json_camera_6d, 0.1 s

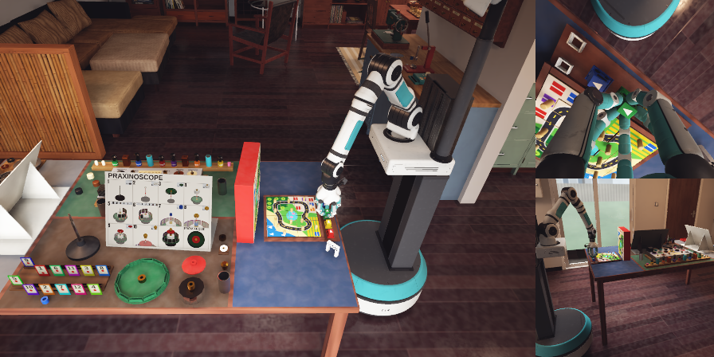R 257 142 1573, 2 75 66, -24 65 -72, 22, tips 0 -18 145, 17 -6 147, 12 18 145, -10 14 145, -15 -4 146. Base. Camera 1880, 2 -80 -60
{"arm": {"position": [0.257, 0.142, 1.573], "rotation": [0.970, 0.148, -0.196, -0.244, 0.648, -0.722], "gripper": 0.022, "thumb": [0.000, -0.018, 0.145], "index": [0.017, -0.006, 0.147], "middle": [0.012, 0.018, 0.145], "ring": [-0.010, 0.014, 0.145], "little": [-0.015, -0.004, 0.146]}, "base": [0.000, 0.000, 0.000]}

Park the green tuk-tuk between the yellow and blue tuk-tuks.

{"arm": {"position": [0.257, 0.147, 1.577], "rotation": [0.969, 0.146, -0.198, -0.245, 0.630, -0.737], "gripper": 0.007, "thumb": [0.000, -0.013, 0.143], "index": [-0.001, 0.001, 0.136], "middle": [0.007, 0.008, 0.140], "ring": [-0.004, 0.015, 0.144], "little": [-0.004, -0.010, 0.141]}, "base": [0.000, 0.000, 0.000]}
